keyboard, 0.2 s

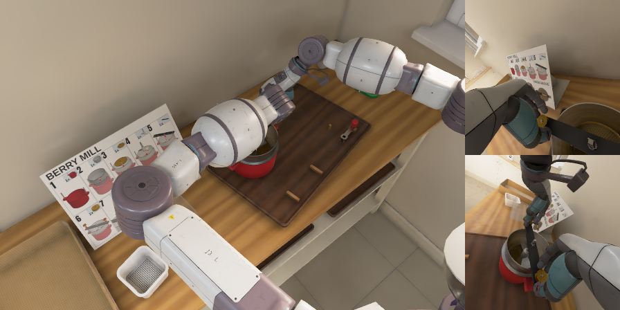R 121 967 845, 0 100 0, -97 0 -23, 31, tips 22 32 153, 33 83 155, 9 84 155. L -21 966 690, 0 100 0, 100 0 6, 31, tips 22 -32 153, 34 -83 154, 9 -84 155. Base. Camera 1146, -2 82 57, 100 2 0

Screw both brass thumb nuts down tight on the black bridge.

R> x1 L> s1 x1
